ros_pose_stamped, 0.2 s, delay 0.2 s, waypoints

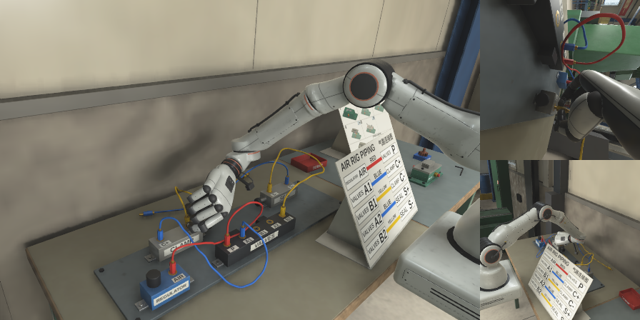R 668 399 64, 38 74 -56, -88 47 2, 0, tips 19 52 153, 26 79 157, 10 64 89, -15 61 79, -31 60 72. Base. Camera 2 839 627, 66 -63 -42, -67 -74 5
pose: {position: {x: 0.6675, y: 0.3987, z: 0.0643}, orientation: {x: -0.449, y: 0.759, z: 0.250, w: 0.399}}
gripper: {position: 0.0000}
thumb: {thumb_x: 0.0188, thumb_y: 0.0515, thumb_z: 0.1530}
index: {index_x: 0.0259, index_y: 0.0788, index_z: 0.1570}
middle: {middle_x: 0.0096, middle_y: 0.0639, middle_z: 0.0886}
ring: {ring_x: -0.0147, ring_y: 0.0609, ring_z: 0.0792}
little: {little_x: -0.0313, little_y: 0.0600, little_z: 0.0722}
base: {forward: 0.0000, left: 0.0000, turn_left: 0.000}

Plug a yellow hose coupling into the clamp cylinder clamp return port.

pose: {position: {x: 0.6665, y: 0.3986, z: 0.0514}, orientation: {x: -0.441, y: 0.754, z: 0.274, w: 0.403}}
thumb: {thumb_x: 0.0263, thumb_y: 0.0727, thumb_z: 0.1423}
index: {index_x: 0.0311, index_y: 0.0560, index_z: 0.1431}
middle: {middle_x: 0.0095, middle_y: 0.0640, middle_z: 0.0885}
ring: {ring_x: -0.0143, ring_y: 0.0608, ring_z: 0.0796}
little: {little_x: -0.0304, little_y: 0.0595, little_z: 0.0726}
base: {forward: 0.0000, left: -0.0009, turn_left: 0.000}
